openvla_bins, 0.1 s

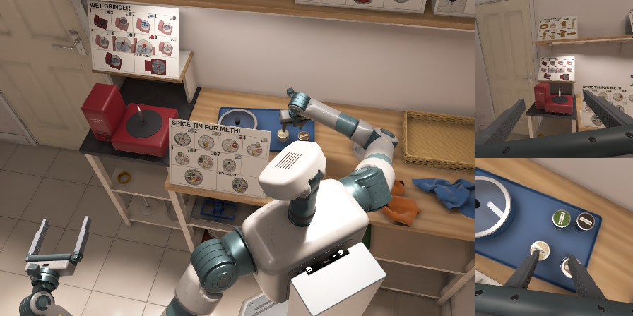R 241 -135 1853, 2 29 96, 99 -15 3, 64. L -524 199 1286, 4 -76 64, 98 -8 -16, 128. Base. Camera 1526, -6 -59 -81

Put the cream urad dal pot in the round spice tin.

124 128 131 128 127 127 127 128 128 128 128 128 128 255 128 128 128
